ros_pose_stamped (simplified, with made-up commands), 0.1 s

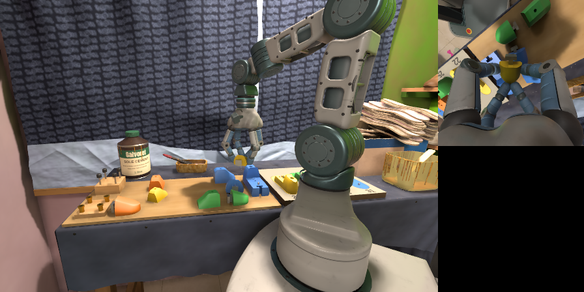R 316 -241 123, -1 2 -100, 80 -60 -2, 31, tips 0 -39 156, 36 0 157, 0 11 149, -14 0 150. Base. Camera 55 339 324, 51 -82 -25, -85 -53 1
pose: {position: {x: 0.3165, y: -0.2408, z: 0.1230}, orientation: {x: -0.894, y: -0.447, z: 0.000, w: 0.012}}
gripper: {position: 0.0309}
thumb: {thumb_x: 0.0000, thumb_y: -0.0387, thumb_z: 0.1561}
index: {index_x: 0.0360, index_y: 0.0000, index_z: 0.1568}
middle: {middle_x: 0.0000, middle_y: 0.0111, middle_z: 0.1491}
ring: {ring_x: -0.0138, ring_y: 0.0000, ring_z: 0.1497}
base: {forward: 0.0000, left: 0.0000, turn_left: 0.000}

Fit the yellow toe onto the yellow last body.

pose: {position: {x: 0.2976, y: -0.2755, z: 0.1229}, orientation: {x: -0.854, y: -0.520, z: 0.001, w: 0.012}}
gripper: {position: 0.0162}
thumb: {thumb_x: 0.0000, thumb_y: -0.0202, thumb_z: 0.1501}
index: {index_x: 0.0090, index_y: -0.0030, index_z: 0.1457}
middle: {middle_x: 0.0020, middle_y: 0.0062, middle_z: 0.1458}
ring: {ring_x: -0.0077, ring_y: -0.0030, ring_z: 0.1464}
base: {forward: 0.0002, left: 0.0000, turn_left: 0.000}
